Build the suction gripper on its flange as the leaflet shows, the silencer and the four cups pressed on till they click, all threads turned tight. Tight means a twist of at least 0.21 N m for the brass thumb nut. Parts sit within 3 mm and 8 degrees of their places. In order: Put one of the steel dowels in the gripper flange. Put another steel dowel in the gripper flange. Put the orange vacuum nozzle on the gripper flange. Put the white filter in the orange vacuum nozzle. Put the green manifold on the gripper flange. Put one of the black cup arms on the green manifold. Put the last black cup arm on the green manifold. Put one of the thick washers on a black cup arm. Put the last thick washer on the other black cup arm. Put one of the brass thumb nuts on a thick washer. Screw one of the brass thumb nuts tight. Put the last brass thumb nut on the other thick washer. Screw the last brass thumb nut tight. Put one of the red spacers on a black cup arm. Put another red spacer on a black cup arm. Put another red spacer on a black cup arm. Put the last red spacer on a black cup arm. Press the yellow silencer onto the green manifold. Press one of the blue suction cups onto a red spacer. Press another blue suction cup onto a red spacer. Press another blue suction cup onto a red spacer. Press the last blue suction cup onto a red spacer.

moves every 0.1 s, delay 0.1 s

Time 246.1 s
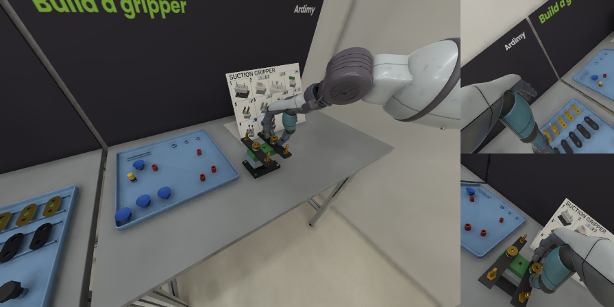C542 R541578360498600503430496571030t521533653i534583654m509583654e661525285 L347522278500600500525500403119t521514652i530370654m506370654e338549176 E485542

R501500501500466501500
R501500502499465501500e497507507
R500501502499465501500
R500501502499466501500
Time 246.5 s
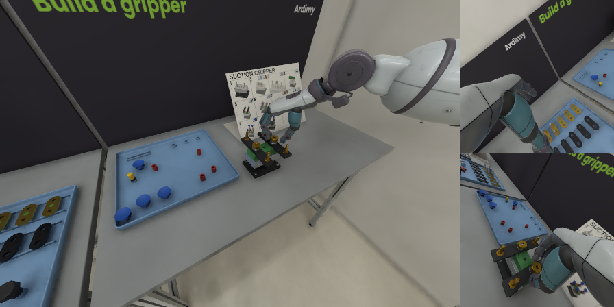C542 R541578360496600502406496534030t521533653i534583654m509583654e660528287 L347522278500600500525500403119t521514652i530370654m506370654e338549176 E485542

R500500501499469500500
R499500501499475500500
R499500500499486500500
R500500500499495500500
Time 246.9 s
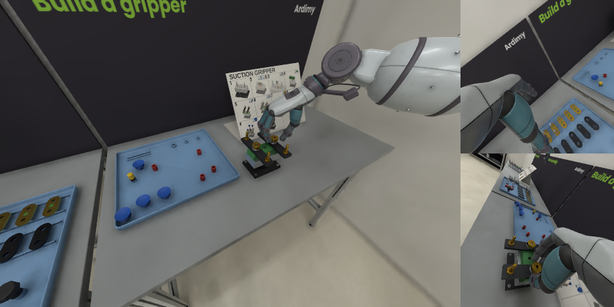C542 R541578360495600500400495499030t521533653i534583654m509583654e656528293 L347522278500600500525500403119t521514652i530370654m506370654e338549176 E485542

hold
hold
R499500500500501500500t500501500i500499500m500499500
R499500500500503500500t500504500i500496500m500496500
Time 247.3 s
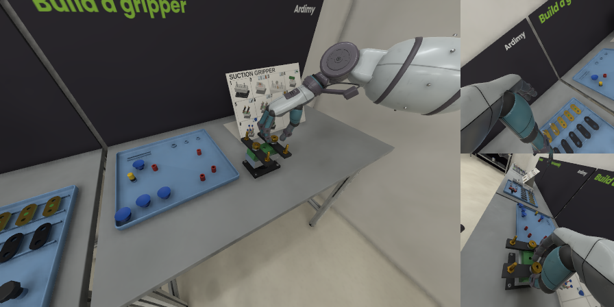C542 R541578360495600500400495499030t521533653i534583654m509583654e656528293 L347522278500600500525500403119t521514652i530370654m506370654e338549176 E485542

R500500500500504500500
R501500500500506500500i500496500m500496500
R500500499500512500500t500503500i500495500m500496500
R500500499500519500500i499500500m499500500
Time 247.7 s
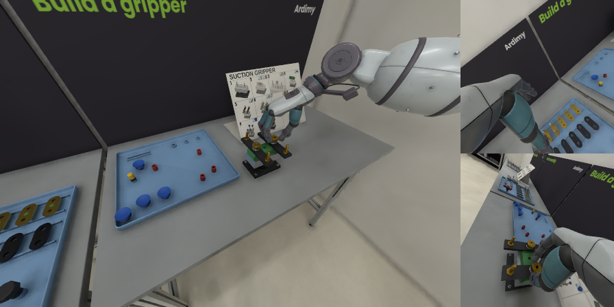C542 R541578360496600500401496514021t521537653i534578655m509579655e658528291 L347522278500600500525500403119t521514652i530370654m506370654e338549176 E485542

R501500499500526500500t500500501m500501500
R501500499500532500500t501504499i499497499m500497499
R500499499501535501500t501511497i499492498m500493497e509498484
R500499499501535501500t502516495i499489497m499490496
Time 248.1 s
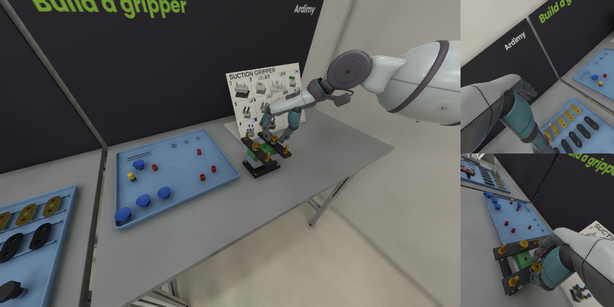C542 R541578360496600502418496557020t521538653i534578655m509578654e661529285 L347522278500600500525500403119t521514652i530370654m506370654e338549176 E485542

R500499499501535500500m499492497
R499499499501535500500m499491497
R499499500501536500500
R499499500500538500500t502515496
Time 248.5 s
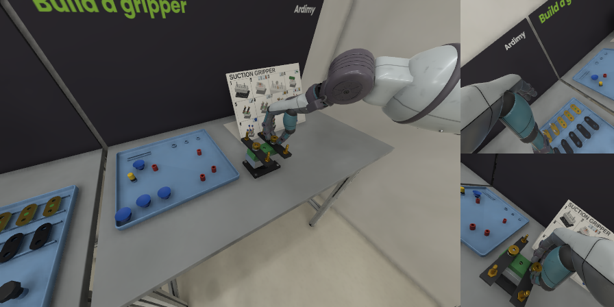C542 R541578360497600503452496588018t521539653i534578654m508577654e660528287 L347522278500600500525500403119t521514652i530370654m506370654e338549176 E485542

R499499500500541499500
R499499500500544499500
R498500501500547499500e463478545
R498500501500549499500
